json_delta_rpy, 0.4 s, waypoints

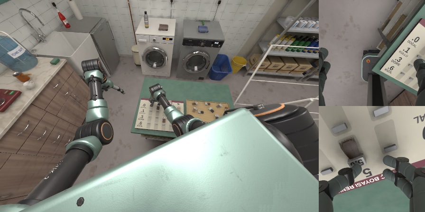R 561 -196 49, 17 -5 -98, 72 69 9, 32, tips 0 -24 144, 12 25 147, -12 24 146. L 611 93 253, 0 0 -100, 0 -100 0, 126, tips 0 75 145, 12 -74 147, -12 -74 147. Base. Head -24 60. Camera 109 -26 830, 46 -20 -87, -41 -91 0

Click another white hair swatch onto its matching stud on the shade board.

{"right": {"position": {"x": 0.0, "y": -0.1, "z": -8.6}, "rotation": {"roll": 0.6, "pitch": 0.0, "yaw": 0.1}, "grip": 0.27, "thumb": {"thumb_x": 0.0, "thumb_y": -2.1, "thumb_z": 1.3}, "index": {"index_x": 0.0, "index_y": -0.7, "index_z": 0.0}, "middle": {"middle_x": 0.0, "middle_y": 0.4, "middle_z": 0.1}}, "left": {"position": {"x": 3.1, "y": -0.2, "z": -1.2}, "rotation": {"roll": 0.0, "pitch": 0.1, "yaw": 0.0}}, "base": {"forward": 0.1, "left": 0.1, "turn_left": 0.0}}
